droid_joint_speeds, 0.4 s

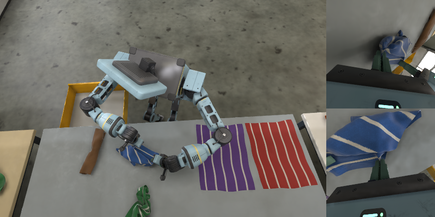R joints 129 13 -91 94 95 -90 90, 488 4 858, 0 0 -100, -16 -99 0, 2. L joints 118 49 -87 97 115 -60 40, 548 140 841, 0 -64 -77, 0 -77 64, 3. Torso joints 299. Base. Camera 707 327 2000, -41 -20 -89, -34 94 -5

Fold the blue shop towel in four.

[0.16, -0.01, 0.12, -0.04, 0.13, 0.01, -0.02, 1.00, 0.23, 0.03, 0.07, 0.00, 0.06, -0.28, 0.12, 0.95, -0.024, 0.000, 0.000, 0.000]
